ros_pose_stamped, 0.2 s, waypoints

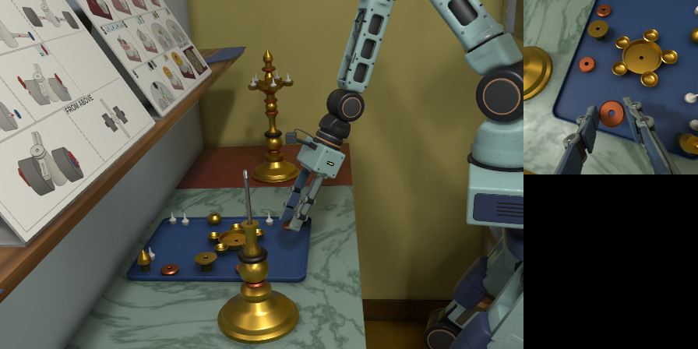R 472 105 87, 38 33 -86, 66 -75 1, 40. Base. Camera 110 1185 630, 34 -87 -36, -94 -34 -7
pose: {position: {x: 0.4721, y: 0.1053, z: 0.0873}, orientation: {x: -0.904, y: -0.339, z: -0.247, w: 0.090}}
gripper: {position: 0.0404}
base: {forward: 0.0000, left: 0.0000, turn_left: 0.000}

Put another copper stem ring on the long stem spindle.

pose: {position: {x: 0.4765, y: 0.1322, z: 0.1323}, orientation: {x: -0.894, y: -0.362, z: -0.244, w: 0.096}}
gripper: {position: 0.0312}
base: {forward: -0.0001, left: 0.0001, turn_left: 0.000}
